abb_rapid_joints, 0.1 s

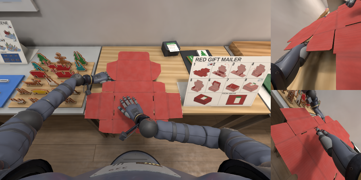R joints 27 27 -81 119 -12 -69 61, 375 30 825, 19 10 -98, 86 46 22, 30, tips 56 104 74, 27 143 97, 4 153 102, -17 145 97, -40 123 85. L joints 39 34 -51 57 116 -42 -84, 623 184 792, 22 -31 -92, -45 81 -38, 27, tips 55 -104 75, 26 -139 102, 4 -152 103, -17 -145 97, -40 -121 88. Torso joints 748. Base. Head 0 56. Camera 122 0 1448, 57 0 -82, 0 -100 0
T_ROB_R: MoveAbsJ [26.8,27.0,-80.6,118.9,-11.5,-68.8,61.5], vmax, fine, tool0;
T_ROB_R: g_MoveTo 29.6;
T_ROB_R: Set_thumb [55.6,103.8,74.0];
T_ROB_R: Set_index [27.1,143.5,97.1];
T_ROB_R: Set_middle [4.2,153.3,102.3];
T_ROB_R: Set_ring [-17.3,145.0,97.1];
T_ROB_R: Set_little [-40.1,122.6,85.3];
T_ROB_L: MoveAbsJ [38.9,33.6,-50.6,57.3,115.5,-42.2,-84.5], vmax, fine, tool0;
T_ROB_L: g_MoveTo 26.8;
T_ROB_L: Set_thumb [55.3,-103.8,74.8];
T_ROB_L: Set_index [26.0,-139.2,102.1];
T_ROB_L: Set_middle [3.8,-152.1,103.4];
T_ROB_L: Set_ring [-17.4,-144.8,97.4];
T_ROB_L: Set_little [-39.7,-120.7,88.0];
Set_torso [748.3];
Set_base [0.0,0.0,0.0];
Set_head [0.0,55.5];

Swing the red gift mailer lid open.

T_ROB_R: MoveAbsJ [28.2,25.8,-80.2,113.0,-9.8,-62.5,60.4], vmax, fine, tool0;
T_ROB_R: g_MoveTo 29.2;
T_ROB_R: Set_thumb [55.6,103.7,74.1];
T_ROB_R: Set_index [27.1,143.0,97.5];
T_ROB_R: Set_middle [4.1,152.4,102.6];
T_ROB_R: Set_ring [-17.4,145.0,97.1];
T_ROB_R: Set_little [-40.1,122.6,84.6];
T_ROB_L: MoveAbsJ [38.5,33.8,-49.2,57.3,117.4,-44.3,-85.3], vmax, fine, tool0;
T_ROB_L: g_MoveTo 28.9;
T_ROB_L: Set_thumb [56.0,-103.5,74.6];
T_ROB_L: Set_index [27.1,-143.9,97.3];
T_ROB_L: Set_middle [4.8,-153.0,102.6];
T_ROB_L: Set_ring [-17.8,-144.4,97.4];
T_ROB_L: Set_little [-39.9,-122.7,85.3];
